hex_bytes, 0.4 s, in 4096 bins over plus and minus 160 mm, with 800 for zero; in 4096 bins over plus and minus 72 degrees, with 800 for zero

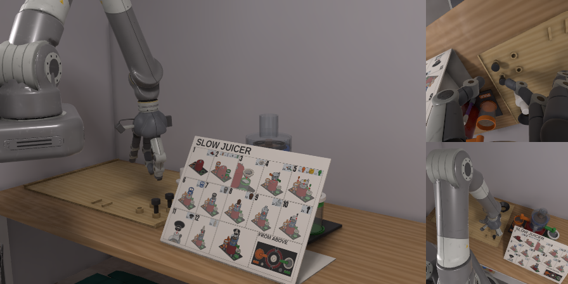R -179 441 1573, 5 100 1, -40 1 91, 43, tips 0 -38 175, 30 121 160, 0 27 177, -30 119 162. Base. Camera 595, 0 22 97, 100 2 0

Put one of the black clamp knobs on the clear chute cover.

8317CFA36800800800B7D8007D58198008107FB8008C88328008317D2800800800
